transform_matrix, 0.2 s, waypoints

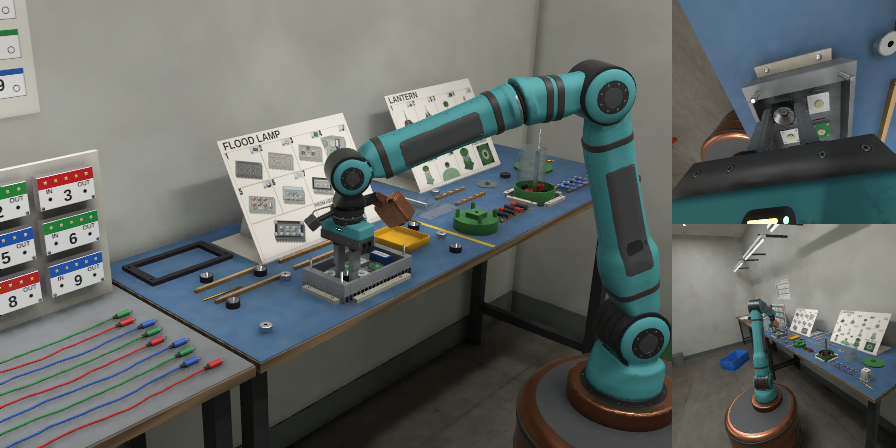R 476 557 43, 0 0 -100, 100 -4 0, 29. Base. Camera -501 1696 730, 62 -70 -36, -75 -66 1
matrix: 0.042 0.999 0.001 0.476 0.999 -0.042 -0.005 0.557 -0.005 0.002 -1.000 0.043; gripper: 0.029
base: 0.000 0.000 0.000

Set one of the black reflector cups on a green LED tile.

matrix: 0.042 0.999 0.001 0.476 0.999 -0.042 -0.005 0.557 -0.005 0.001 -1.000 0.043; gripper: 0.038
base: 0.000 -0.001 0.000
